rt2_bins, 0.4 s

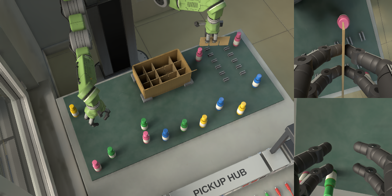R 586 -291 155, 0 0 -100, -26 96 0, 31, tips 19 -23 146, 18 23 147, -18 23 146, -18 -24 147. L 416 392 196, 0 1 -100, -92 40 0, 0, tips 18 6 145, 18 -6 145, -18 -6 146, -18 7 146. Base. Camera 1333 -285 1647, -45 15 -88, 39 92 -4

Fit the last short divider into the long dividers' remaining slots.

0 128 128 128 128 128 128 192 128 128 128 128 128 128 128 128 128 128 128 128 144 61 139 128 129 79 255 128 128 128 128 128 128 128 128 128 128 128 128 128 128 128
